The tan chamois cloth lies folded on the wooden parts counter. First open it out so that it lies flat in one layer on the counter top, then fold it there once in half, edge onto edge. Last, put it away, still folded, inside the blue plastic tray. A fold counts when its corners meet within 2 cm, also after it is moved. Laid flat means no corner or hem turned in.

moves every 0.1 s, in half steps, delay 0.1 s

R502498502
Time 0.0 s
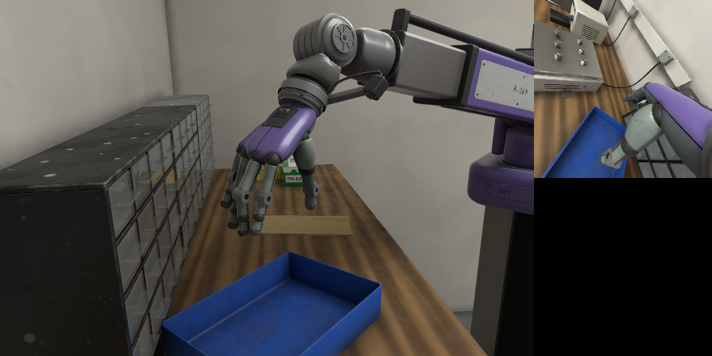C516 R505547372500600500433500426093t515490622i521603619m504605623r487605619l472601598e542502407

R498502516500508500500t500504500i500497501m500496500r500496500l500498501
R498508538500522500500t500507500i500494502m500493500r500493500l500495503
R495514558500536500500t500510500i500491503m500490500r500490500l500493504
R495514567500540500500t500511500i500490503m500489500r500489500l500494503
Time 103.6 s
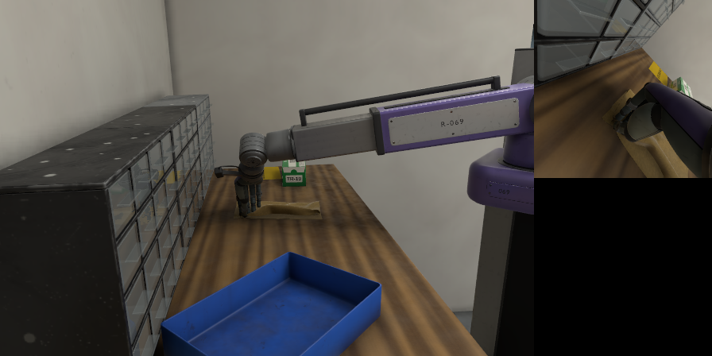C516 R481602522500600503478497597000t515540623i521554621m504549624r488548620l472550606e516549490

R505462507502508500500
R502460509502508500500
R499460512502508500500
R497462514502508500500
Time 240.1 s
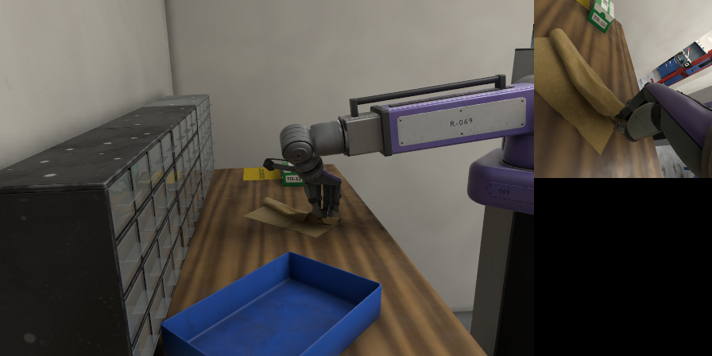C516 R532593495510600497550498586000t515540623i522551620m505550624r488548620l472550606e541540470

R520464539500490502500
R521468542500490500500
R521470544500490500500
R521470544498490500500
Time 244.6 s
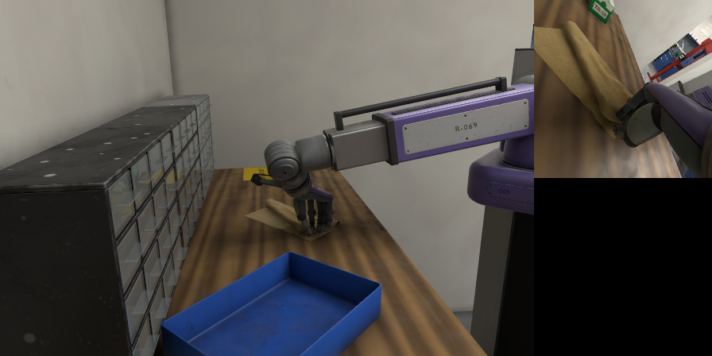C516 R525601484509600498558496581014t515534622i521563623m504562623r488561620l472562608e532547462

Ri499500500m500502500l500504500
Rt500500501i500499500
R500498498l500501500
R498496498
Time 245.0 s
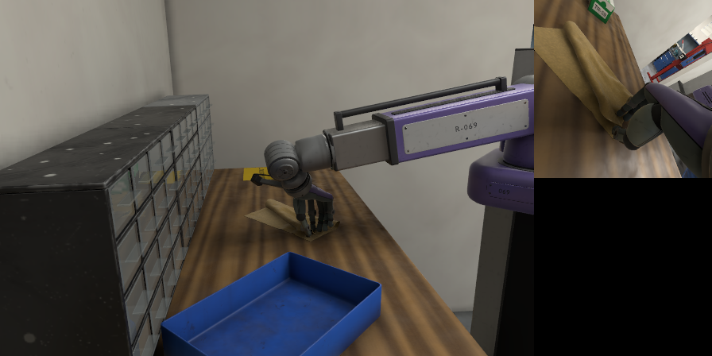C516 R525601484509600498558496581019t515530622i521564623m504565623r487565620l472567608e532547462

R497494495
R497490495
R499484496502498502500
R500478498503494507500
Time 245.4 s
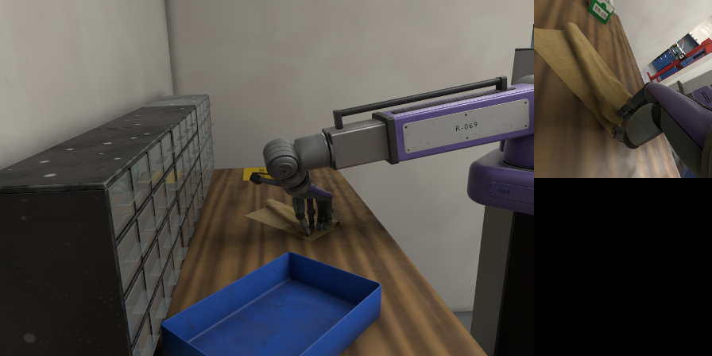C516 R524599483509600498558496581019t515531622i521564623m504565623r487565620l472567608e532547461

R500470498504490509500
R500464502504490509500
R493470515503492507500
R485480529501496504500
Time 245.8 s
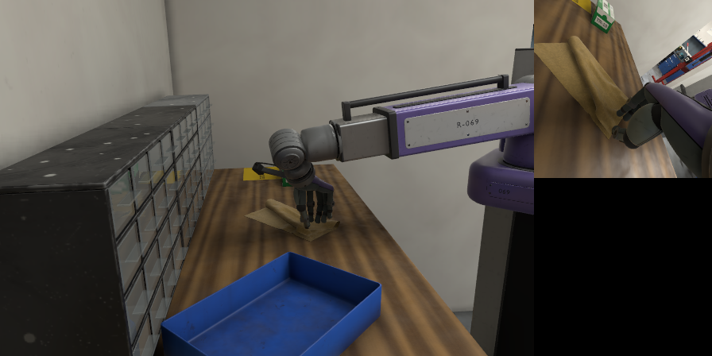C516 R524594483504600501554497584019t515531622i521564623m504565623r487565620l472566608e535542460

R479486540499498504500
R476488542497498505500
R479488538
R482490533
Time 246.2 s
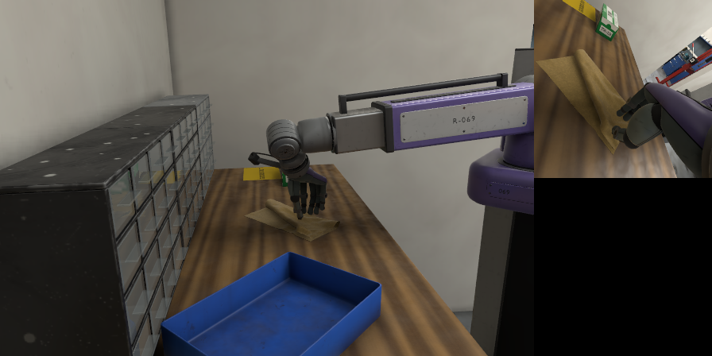C516 R520591490501600500552499585019t515531622i521564623m504565623r487565620l472567608e533539465

R489494520
hold
hold
hold
R489498514503504503500t500498500i500503500m500502500r500502500l500503500
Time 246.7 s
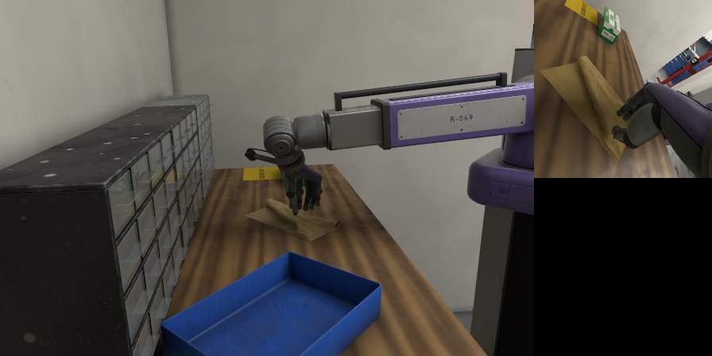C516 R518590494500600500552500586019t515531622i521564623m504565623r487565620l472567608e531538469

R475496531507508504500t500494500i500506500m500506500r500506500l500506500
R461496547512514503500i500506500
R453496555514518503500i500504500
R445500562517520506500
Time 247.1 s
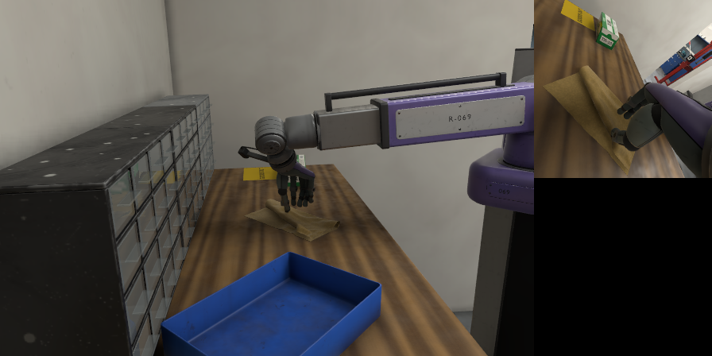C516 R514590499499600504556497583027t515527622i521569624m504569623r487569620l472571608e527538472

R442504567517520506500
R442510569519520506500
R444516565517520506500
R450518559513516505500
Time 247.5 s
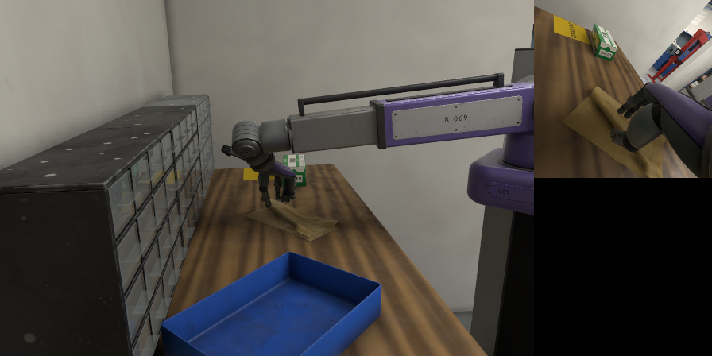C516 R501591514497599516568490573030t515525622i521570624m504571623r487571620l472572608e513541480

R456518552508508502500
R467514540504502501500
R475510531
R488504518
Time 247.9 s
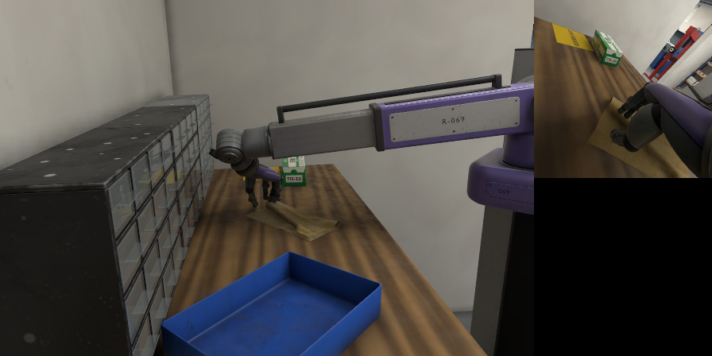C516 R493594524497598521572487568030t515525622i521570624m504571623r487571620l472572608e503546488

R496500507
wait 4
R502498498
hold
hold
hold
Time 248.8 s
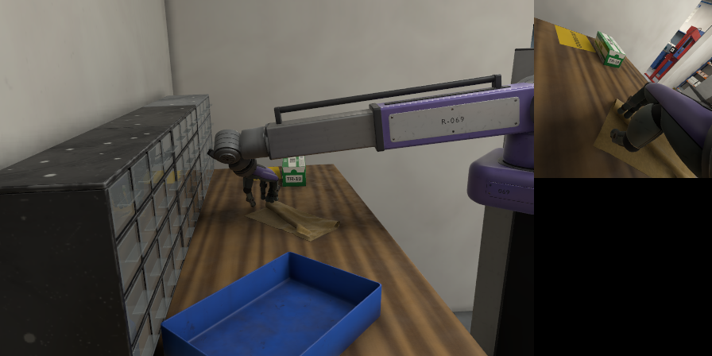C516 R492595525497598522572487568030t515525622i521570624m504571623r487571620l472572608e501547490

R500510498500502500500
R501522496
R501530496
R501528496
R500524498
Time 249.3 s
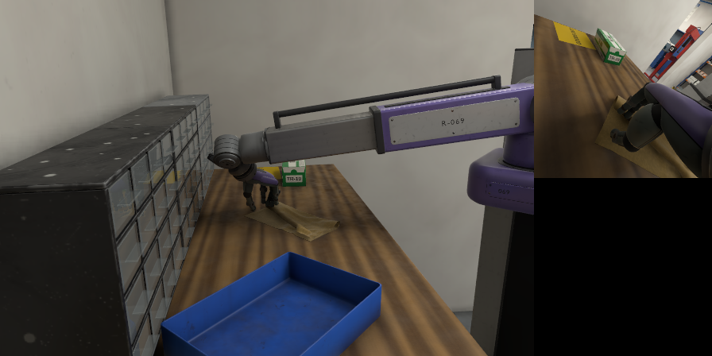C516 R492598525497598522572487568030t515525622i521570624m504571623r487571620l472572608e501550489

R500518498
hold
R502504500
Rt500499500
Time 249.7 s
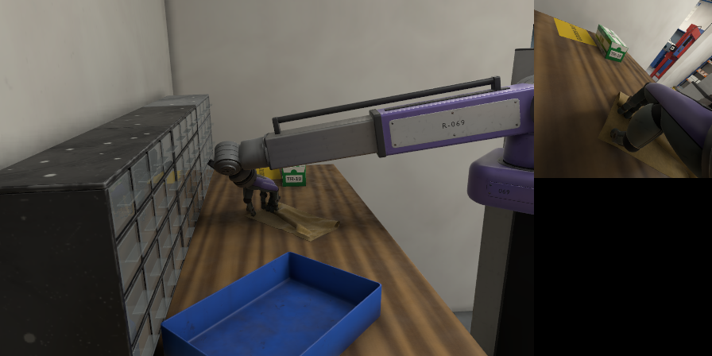C516 R492602524497598522573487568030t515526622i521570624m504571623r487571620l472572608e500553489

hold
hold
R500498500500500500500i500500499
hold
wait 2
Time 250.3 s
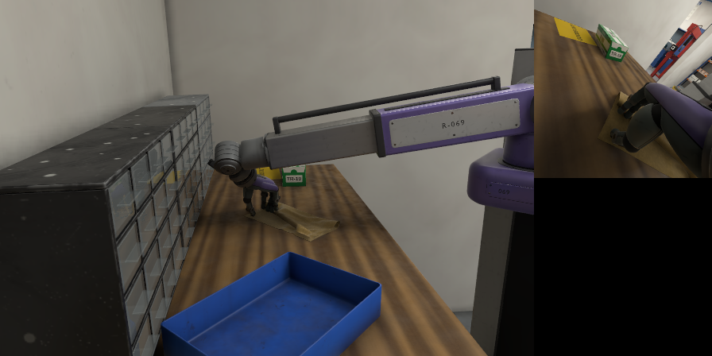C516 R492602525496598521573488568030t515525622i521570623m504571623r487571620l472572608e501553489

R502502500t500498500i500501500r500501500l500501500
R502504500t500494500i500505500m500504500r500504500l500505499
R503504503498500500500t499490500i500508500m500508500r500508500l500508499
R505502503t499485500i500510500m500510500r500510500l500509498
R505502503498500502500t499479500i500511500m500511500r500511500l500509498
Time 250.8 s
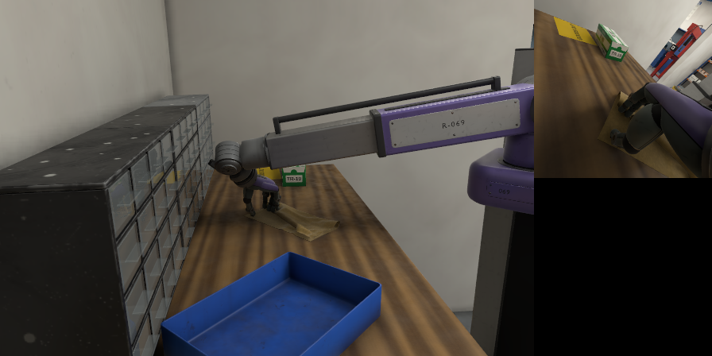C516 R492602525497598521572488568038t515523621i521576623m504576623r487576620l472578607e501553490

R505502503t499476499i500509500m500511499r500512500l500510497
R505502503498500502500t499474498i500508500m500511499r500511500l500508497
R505504505498500502500t500478498i500507500m500507500l500507498
R505504505
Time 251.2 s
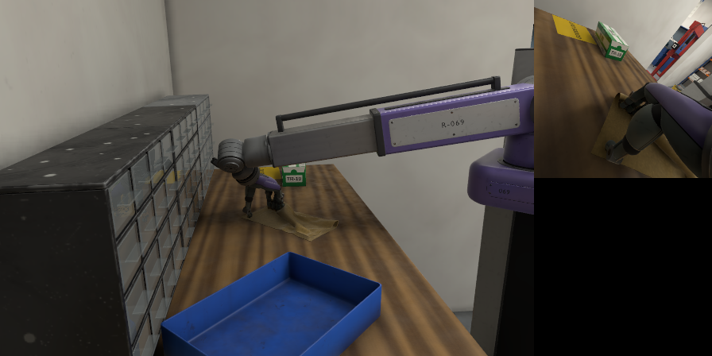C516 R493602526495598519573490568072t515501620i521587623m504589623r487590620l472589604e502552491

R505504503500500502500t500492500
R503502503t500506502
R503502503500500502500t500508502
R505502505
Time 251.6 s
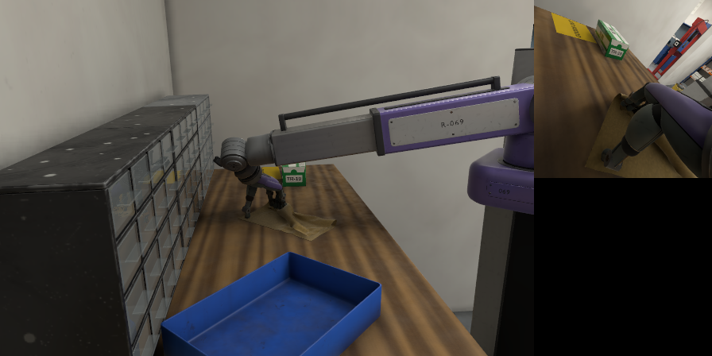C516 R494602527494598518573492568082t515494621i521591623m504591623r487592620l472592603e504551492

R507504506t499507501
R507504506t499505501
R507504506500500500500i500498501m500499500r500498500l500498501
R509504506t499509501i499495501m500498500r500494500l500495502
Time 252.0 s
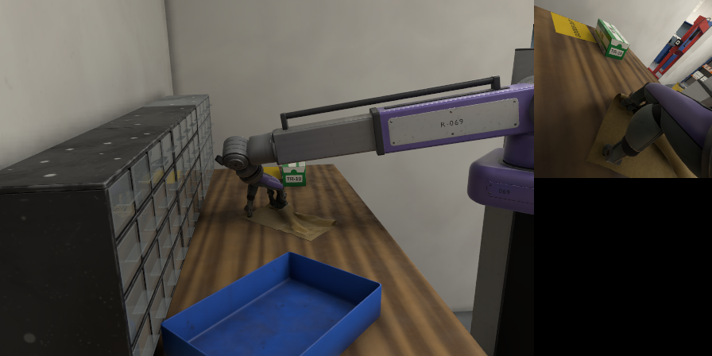C516 R495602527493598517573493568077t516499622i521591622m504591623r487592620l472592603e505551493

R507504506t500515500i499492501m500496500
Rt500518500i499492501m500495500r500495500l500496501
R503504503t499514500r500496500l500497501
Rt499506500i500498500m500497500r500496500l500496501
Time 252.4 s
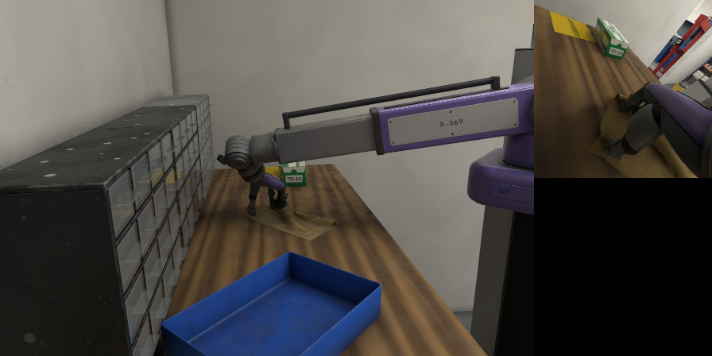C516 R496602528492598517573494568060t516510622i520583624m504587623r487586620l472586605e506551494

Rt499501500r500495500l500496501
Rt499499500m500498500
Rr500496500l500497501
Rm500498500r500497500l500497501
R500502500t499499500m500498500r500497500
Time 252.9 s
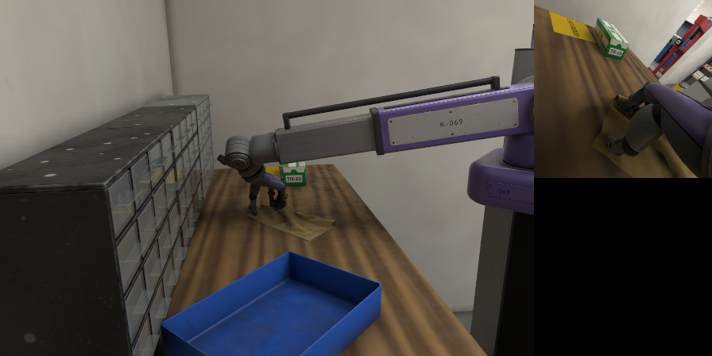C516 R496602528492598517573494568057t516511622i520581624m504584623r487580620l472581607e506551494

Rl501498500
Rr500498500
Rt499498500
R500496500
R500490498
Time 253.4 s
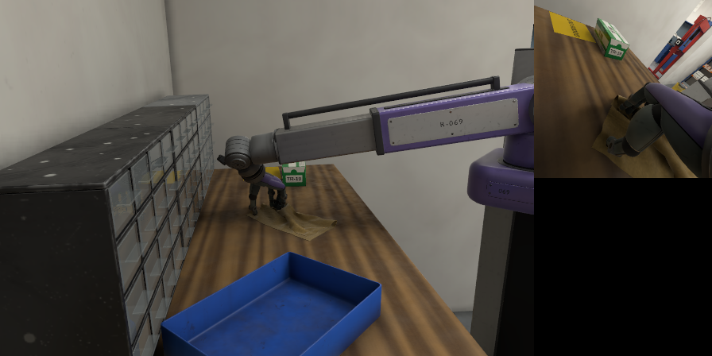C516 R496602528493598517573494568056t516511622i520581624m504582623r488577620l473579607e506551494

R498478498
R499468496i501505499m500504500r500508500l500505499
R500460492t500496500i501508499m500507500r500512500l499512497
R501456488t500495500i500509499m500508500r500513500l499512497
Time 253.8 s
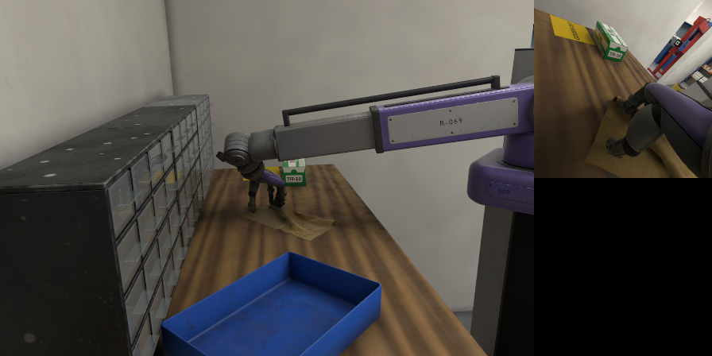C516 R496599528493598517573493568058t515509622i520582624m504582623r488577620l473579607e506548494

R503462486m500506500r500509499
R505468487
R504480491t500499500i500501500
R503490495
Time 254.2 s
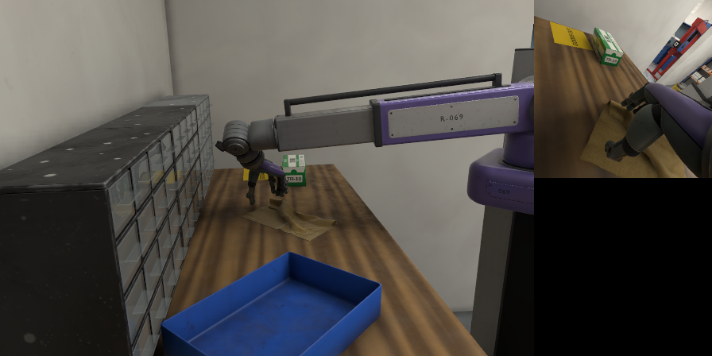C516 R496591526493598517573493568071t515505622i521591622m504591623r487591619l472591604e507542492

hold
hold
hold
R505504505497502497500t500503500i500497501m500498500r500496500l500498501
R510508510495504497500t500507500i500494501m500494500r500492500l501495502
